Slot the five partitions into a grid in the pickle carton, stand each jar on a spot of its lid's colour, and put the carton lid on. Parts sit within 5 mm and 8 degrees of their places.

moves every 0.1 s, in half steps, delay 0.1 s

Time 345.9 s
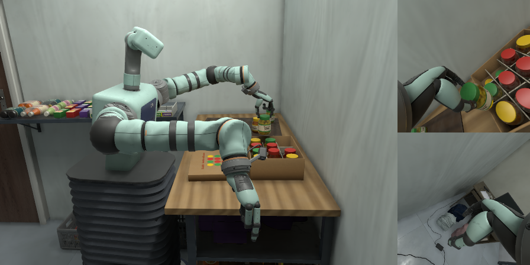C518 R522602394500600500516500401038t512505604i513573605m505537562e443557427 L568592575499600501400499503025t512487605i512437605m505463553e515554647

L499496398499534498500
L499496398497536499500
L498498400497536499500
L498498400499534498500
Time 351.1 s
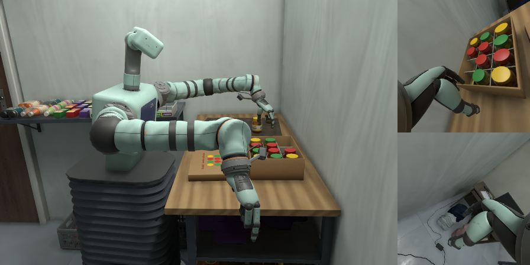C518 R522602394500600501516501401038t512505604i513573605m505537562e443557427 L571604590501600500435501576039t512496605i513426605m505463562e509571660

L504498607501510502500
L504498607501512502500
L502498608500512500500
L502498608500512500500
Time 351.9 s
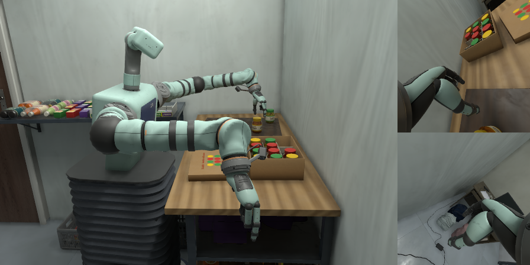C518 R522602395500600500516501401038t512505604i513573605m505537562e443557427 L573605638501600499450501586039t512496605i513426605m505463562e494570676

L502512596500510500500
L501526565502506499500
L500534533
L498522511503500501500
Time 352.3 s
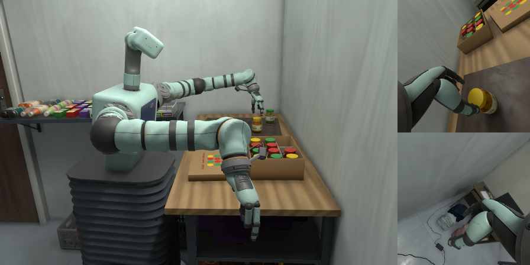C518 R522602395500600500516500401038t512505604i513573605m505537562e443557427 L574609655500600499455501589039t512496605i513426605m505463562e494572676

hold
L497498499
hold
L497498499t500499500i500502500
L496508498t500497500i500505500
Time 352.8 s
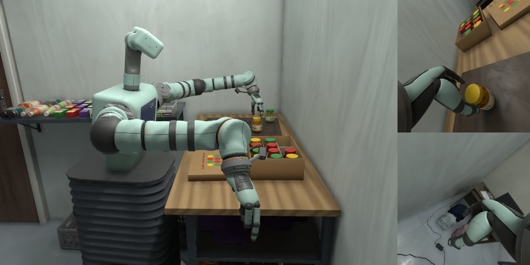C518 R522602395500600500516500401038t512505604i513573605m505537562e443557427 L574611656500600500455500589039t512496605i513426605m505463562e494573676

L495516496
L496516498t500497500i500505500
L496512498t500497500i500505500
L496506500t500497500i500505500
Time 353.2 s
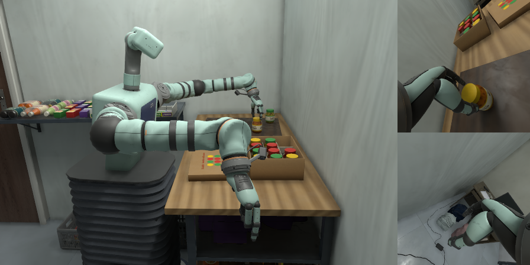C518 R522602395500600500516500401038t512505604i513573605m505537562e443557427 L574614656500600500455500589034t513493605i513431605m505463562e493575676

L497500499t500497500i500505500
Lt500496500i501500500
Lt500496500i500499500
Lt500496500
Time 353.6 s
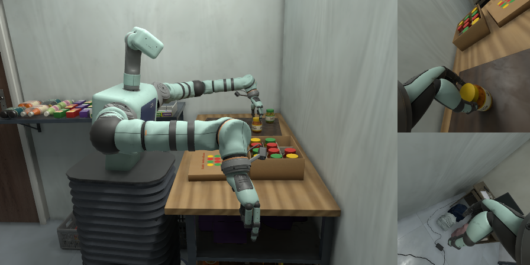C518 R522602394500600500516500401038t512505604i513573605m505537562e443557427 L574616655500600500455500589029t513490605i513435605m505463562e493575676

Li500506499
Lt501489498i501513498m500500498
Lt501483497i502520496m500500497
Lt501481496i502519496
L497492502t501480496i502520496m500500497
L497470502
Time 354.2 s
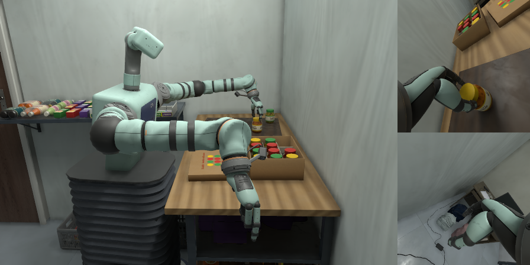C518 R522602395500600500516500401038t512505604i513573605m505537562e443557427 L574616655500600500455500589025t513487604i513437605m505463559e493575676

L497444499m500500497
L496424498i502520495
L497410495
L499406484500498500500m500500498e516456488
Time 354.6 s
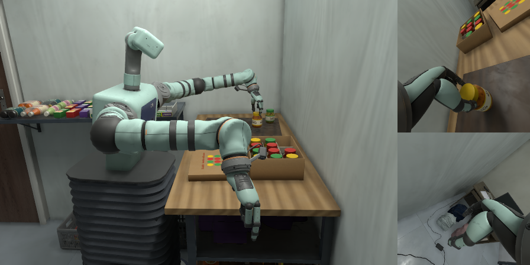C518 R522602395500600500516500401038t512505604i513573605m505537562e443557427 L574606656500600500455500589025t513487605i513437605m505463556e494571676

L503416467
L506446439500496500500
L512478414500494500500m500500498
L514496403500492500500
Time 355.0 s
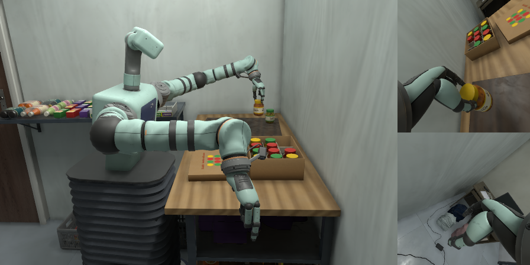C518 R522602395500600500516500401038t512505604i513573605m505537562e443557427 L575590648500600500453500588025t513487605i512437605m505463555e496564674

L512500400500492500500
L512500400499492498500
L513500402499494498500
L513500402499494498500
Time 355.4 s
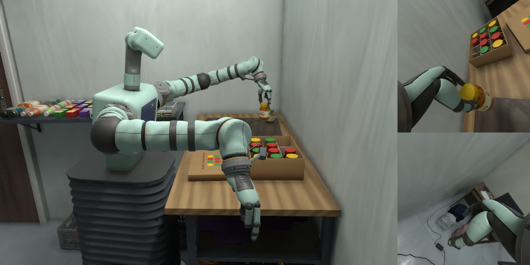C518 R522602395500600500516500401038t512505604i513573605m505537562e443557427 L579590626500600501448499585025t513487605i512437605m505463553e502565669

L513502402499492498500
L512502400500492500500
L513500402500492500500
L513498402499492498500
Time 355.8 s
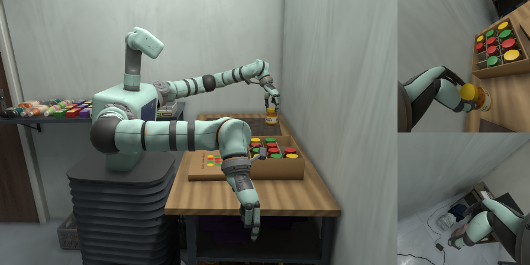C518 R522602394500600500516500401038t512505604i513573605m505537562e443557427 L582591603499600501444499583025t513487605i512437605m505463553e510566659

L511498403499494498500
L511500405499494498500
L511500410499492498500
L510500430499494498500
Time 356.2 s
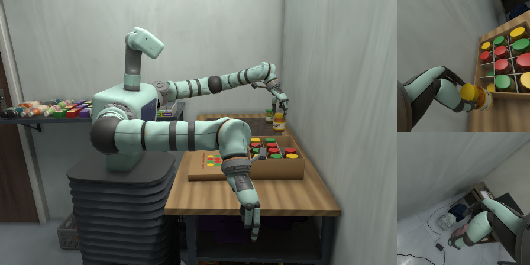C518 R522602394500600500516500401038t512505604i513573605m505537562e443557427 L586592581500600501439499579025t513487605i512437605m505463553e518566645

L505498452499496498500
L502496477
hold
hold
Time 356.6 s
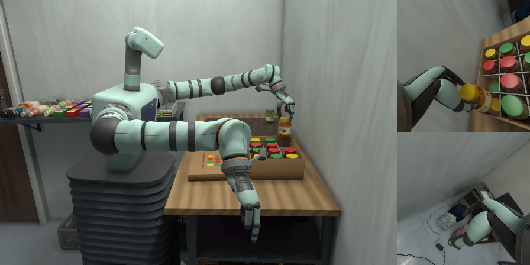C518 R522602394500600501516501401038t512505604i513573605m505537562e443557427 L588593569500600500436500577025t513487605i512437605m505463553e521566635

hold
L498516501
L497538499
L497550499e500524500
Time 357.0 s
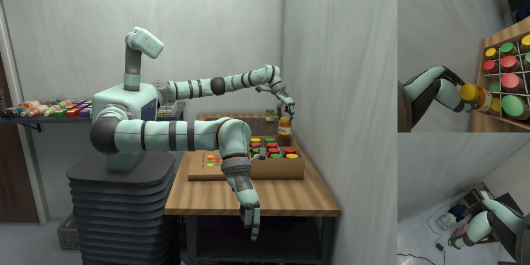C518 R522602394500600501516501401038t512505604i513573605m505537562e443557427 L588594569500600500436500577025t513487605i512437605m505463553e521567635

L497554502e500524500
L498556504
L497554502t500480496m500499500
L497546502
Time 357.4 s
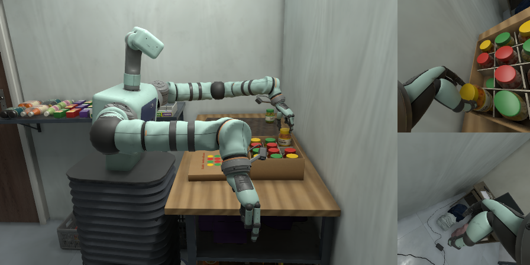C518 R522602394500600501516501401038t512505604i513573605m505537562e443557427 L588607569500600500437500577025t513487605i512437605m505463553e520573637

L497534502
L497518502
L497502502
hold
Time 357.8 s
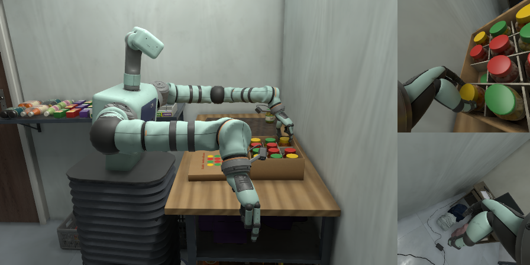C518 R522602394500600501516501401038t512505604i513573605m505537562e443557427 L588616569500600500436500577025t512487605i512437605m505462553e520578637

hold
L497498502t500490499i501510499
L497502502t501500500i500501500
Lt500501500i500499500
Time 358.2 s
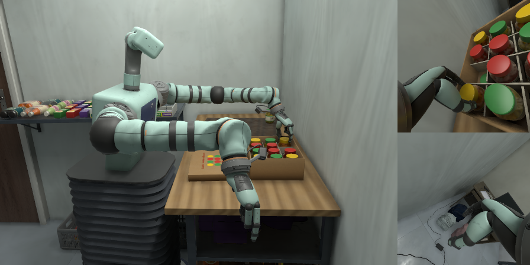C518 R522602394500600501516501401038t512505604i513573605m505537562e443557427 L588616569500600500436500577026t512487605i512437605m505462553e520578637

Lt500501500i500499500
Lt500501500i500498500
L497494502t500502500i500497500
L497480502t500508500i500491500m500501503
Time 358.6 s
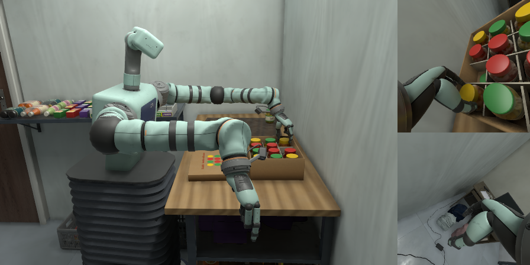C518 R522602394500600501516501401038t512505604i513573605m505537562e443557427 L588617569500600500437500577029t512490605i512435606m505462553e520578637

L499462503t501507500i501492500m500500505
L499448503t501504500i501495500m500500505
L497442502m500500505
L497450502t500499500m500501504
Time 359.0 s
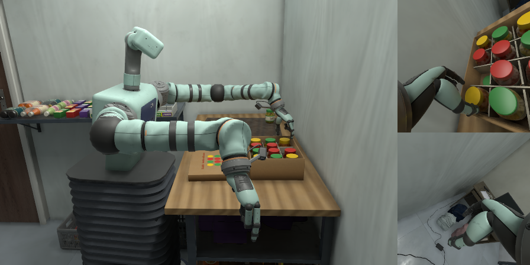C518 R522602394500600501516501401038t512505604i513573605m505537562e443557427 L588610569500600500437500577039t512496605i513427606m505463557e520575637

L497464502m500501504
L498480501
hold
hold
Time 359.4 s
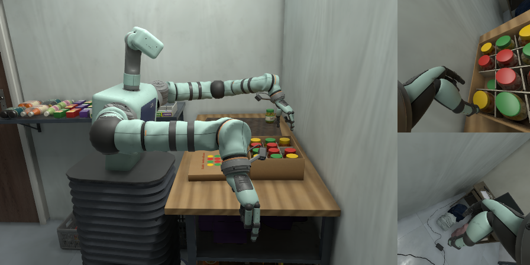C518 R522602394500600501516501401038t512505604i513573605m505537562e443557427 L588602569500600500436500577038t512495605i513427606m505464562e521571636

hold
B499503496
L498496504 B494510485
B489520470
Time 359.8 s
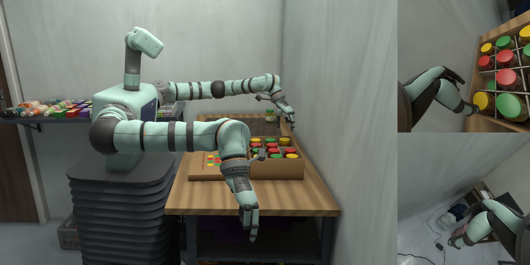C518 R520603394500600501515501401038t512505604i513573605m505537562e442557428 L588602568500600500437500578038t512495605i513427606m505464562e521571636

L492494510 B484531456
B480539445
B478545436
B477547432
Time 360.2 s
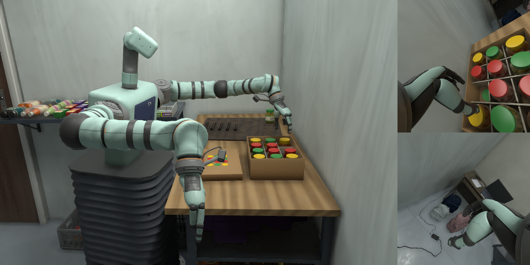C518 R489602397500600500500500400038t512505604i513573605m505537562e420557439 L582602559500600500449500586038t512495605i513427606m505464562e525571637

B477547432
B478544436
B481539445
B485531456
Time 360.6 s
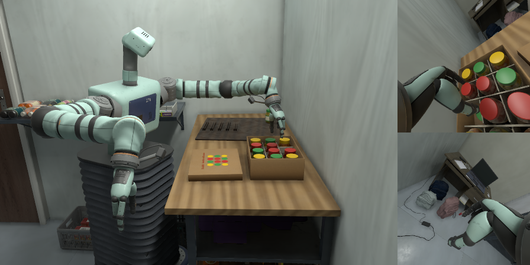C518 R450602408500600500480500402038t512505604i513573605m505537562e390557463 L573602548500600500468500595038t512495605i513427606m505464562e533571635

B489521469
B494510485
hold
hold
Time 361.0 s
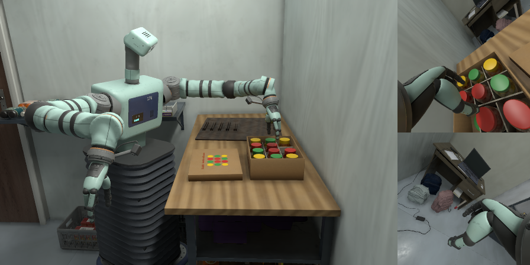C518 R436601415500600500472500404038t512505604i513573605m505537562e378557477 L569602545500600500475500597038t512495605i513427606m505464562e537571633

hold
hold
hold
hold
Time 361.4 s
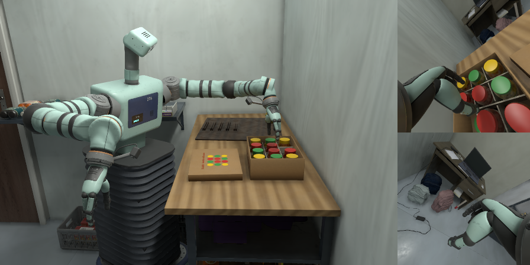C518 R435602413500600501472501404038t512505604i513573605m505537562e378557477 L569602544500600500475500597038t512495605i513427606m505464562e537571634

hold
hold
L503498519500490500500
L506498543500480500500
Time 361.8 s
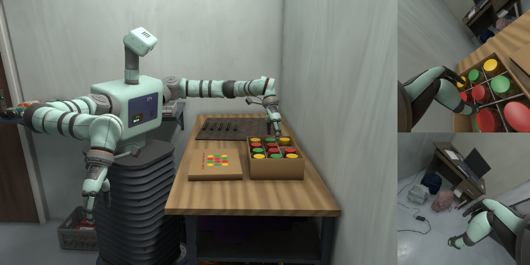C518 R435602414500600501472501404038t512505604i513573605m505537562e378557477 L569602545500600500474500597038t512495605i513427606m505464562e537571634

L511496562500472500500
L514496570500466500500
L513498572500462500500
L513498572500462500500
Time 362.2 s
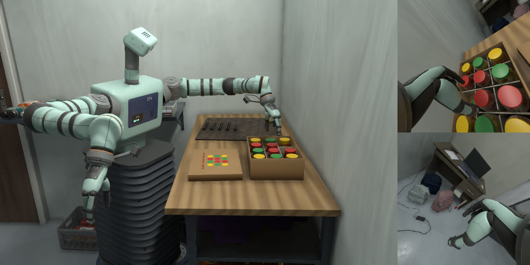C518 R435602414500600501472501404038t512505604i513573605m505537562e378557477 L572602558501600500452500588038t512495605i513427606m505464562e538569646

L515498571500464500500
L515498571501464502500
L513498572501462502500
L513498572500462500500
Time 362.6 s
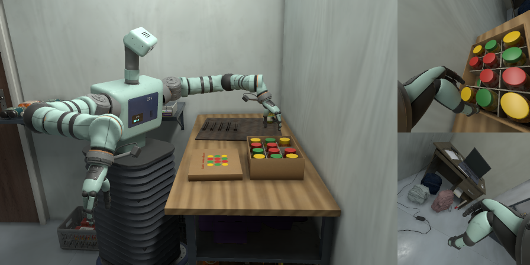C518 R435602414500600501472501404038t512505604i513573605m505537562e378557477 L575603573500600500429500571038t512495605i513427606m505464562e536566660

L513498572500464500500
L513498572500464500500
L513498572500462500500
L515498571501462502500
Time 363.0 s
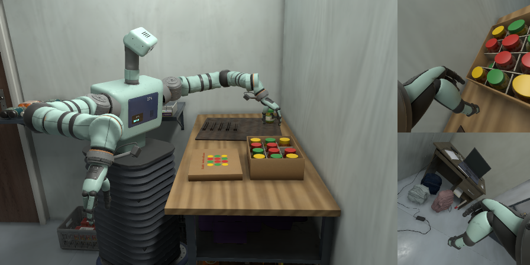C518 R435602414500600501472501404038t512505604i513573605m505537562e378557477 L578603589501600500412501548038t512495605i513427606m505464562e533563671

L515498571501464502500
L513498572502464499500
L512498571502462499500
L514498570500462500500
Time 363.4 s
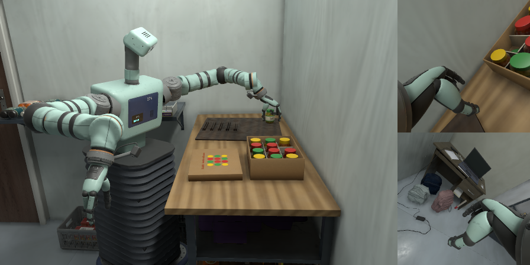C518 R436602414500600501472501404038t512505604i513573605m505537562e378557477 L581603605500600500402500521038t512495605i513427606m505464562e530559679

L515498571500464500500
L513500572501464502500
L512500571501462502500
L514498570500462500500
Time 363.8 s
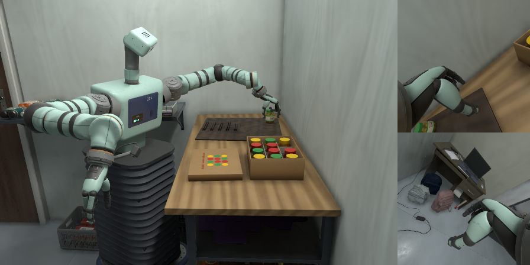C518 R436602414500600501472501404038t512505604i513573605m505537562e378557477 L585603621499600500400499492038t512495605i513427606m505464562e526557685

L514496570502464499500
L512498571502464499500
L512500571500462500500
L514498570500462500500
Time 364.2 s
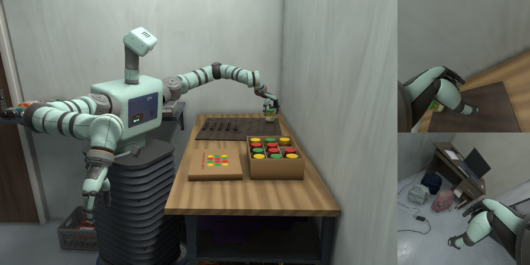C518 R436602414500600501472501404038t512505604i513573605m505537562e378557477 L588604636500600500407500464038t512495605i513427606m505464562e523554689

L512498568500462500500
L512498568502464499500
L512498568502464499500
L512498571500462500500
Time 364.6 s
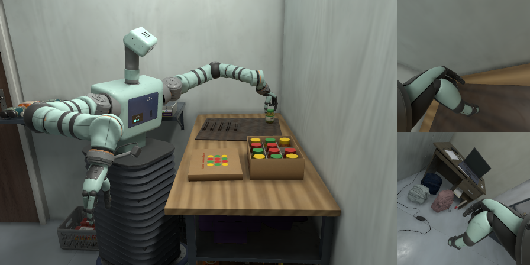C518 R436602414500600501472500404038t512505604i513573605m505537562e378557477 L591604651500600500421500439038t512495605i513427606m505464562e520553692

L512498571500462500500
L514498570502464499500
L512498568502464499500
L511498569500462500500
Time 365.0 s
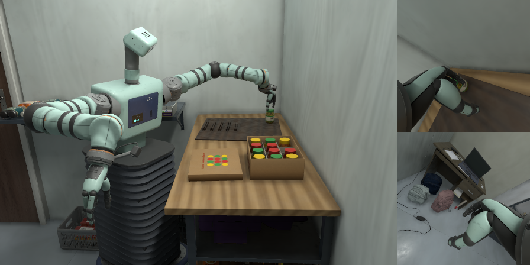C518 R436602414500600501472500404038t512505604i513573605m505537562e378557477 L594604667500600500442500419038t512495605i513427606m505464562e520553693

L512498571500462500500
L512498568500464500500
L512498568502464499500
L512500568503464501500
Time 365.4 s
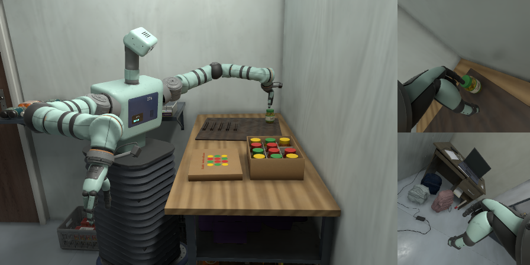C518 R436602414500600501472500404038t512505604i513573605m505537562e378557477 L597604682500600499467499405038t512495605i513427606m505464562e521554692

L511504566502464499500
L509510563502466499500e518516477
L507524548502478499500e517512478
L504534528e512514490
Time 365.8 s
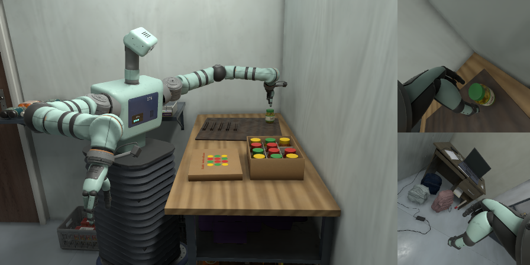C518 R436602414500600500472500404038t512505604i513573605m505537562e378557477 L600607696499600500493500400038t512495605i513427606m505464562e524557688

L500520512
hold
hold
hold
L498498501
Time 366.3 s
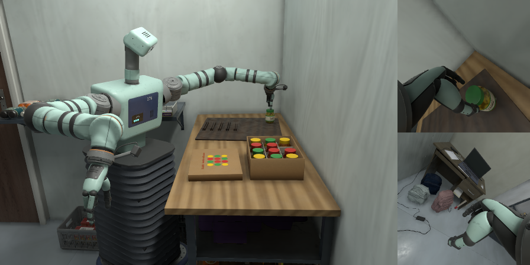C518 R436602414500600500472500404038t512505604i513573605m505537562e378557477 L600611699500600500494500400038t512495605i513427606m505464562e525559687

L498504501t500497500i500503500
L499516498498500501500
L499520498t500497500i500503500
L497516499t500497500i500504500
